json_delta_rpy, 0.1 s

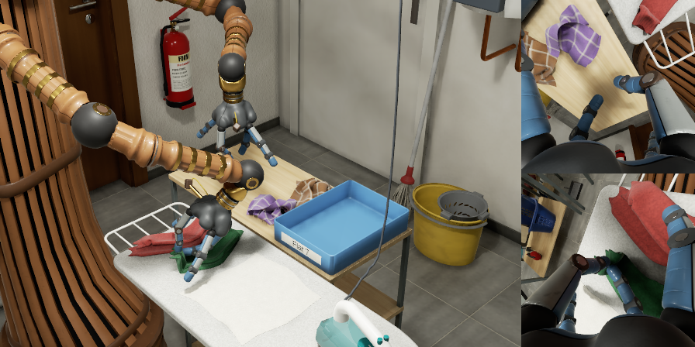R 619 -148 934, -51 -44 -74, 52 53 -67, 0, tips 0 -9 177, 116 0 177, 0 10 175, -115 0 177. L 568 217 1038, 0 0 -100, -15 -99 0, 34, tips 0 27 179, 146 0 157, 0 -27 179, -146 0 158. Base. Camera 1616 -1398 2124, -44 74 -52, 87 50 -2

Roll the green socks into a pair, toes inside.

{"right": {"position": {"x": 1.8, "y": 1.7, "z": 0.0}, "rotation": {"roll": 0.1, "pitch": -0.2, "yaw": 0.0}}, "left": {"grip": 0.18}}
